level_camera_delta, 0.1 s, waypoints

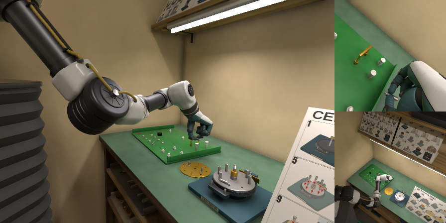R 127 249 708, 0 100 0, 81 0 58, 0, tips 18 37 106, 19 55 108, 7 45 63, -10 43 56, -22 42 51. Base. Camera 323, 1 19 98, 100 -4 0

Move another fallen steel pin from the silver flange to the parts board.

R434515579500533500500t501503499i501495497m500499501r500500501l500500501 B500500500
